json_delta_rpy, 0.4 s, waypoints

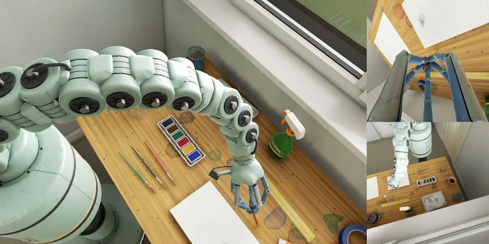R 50 -638 129, -46 -31 -83, 74 -65 -17, 4, tips 0 -6 191, 7 -2 192, 6 8 190, -5 7 190, -6 -2 191. Camera -154 -458 975, 49 8 -87, 16 -99 0

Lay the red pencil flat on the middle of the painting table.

{"arm": {"position": {"x": 54.2, "y": 24.5, "z": -48.9}, "rotation": {"roll": -0.2, "pitch": 0.0, "yaw": 0.3}, "grip": 0.00, "thumb": {"thumb_x": 0.0, "thumb_y": 10.5, "thumb_z": -4.9}, "index": {"index_x": -16.5, "index_y": 5.5, "index_z": -7.9}, "middle": {"middle_x": -8.9, "middle_y": -6.9, "middle_z": -3.7}, "ring": {"ring_x": 6.0, "ring_y": -13.0, "ring_z": -6.0}, "little": {"little_x": 15.8, "little_y": 5.6, "little_z": -8.1}}}
